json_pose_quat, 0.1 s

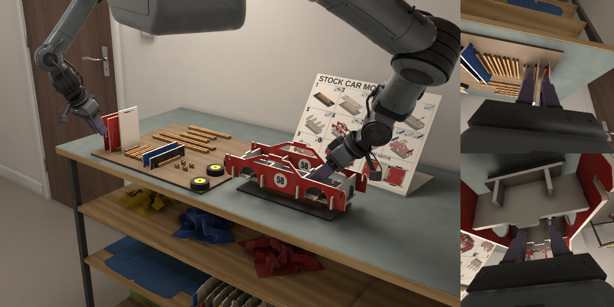R 403 17 93, -26 59 -76, -92 -40 0, 46. L -21 633 103, 46 19 -87, -40 92 -1, 18. Base. Camera -360 -893 610, 44 82 -37, 88 -47 0
{"right": {"position": [0.403, 0.017, 0.093], "rotation": [0.188, -0.786, 0.513, 0.290], "gripper": 0.046}, "left": {"position": [-0.021, 0.633, 0.103], "rotation": [0.255, -0.196, 0.946, 0.049], "gripper": 0.018}, "base": [0.000, 0.000, 0.000]}

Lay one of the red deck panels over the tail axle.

{"right": {"position": [0.402, 0.017, 0.088], "rotation": [0.186, -0.786, 0.515, 0.287]}, "left": {"position": [-0.015, 0.638, 0.087], "rotation": [0.254, -0.196, 0.946, 0.053]}}
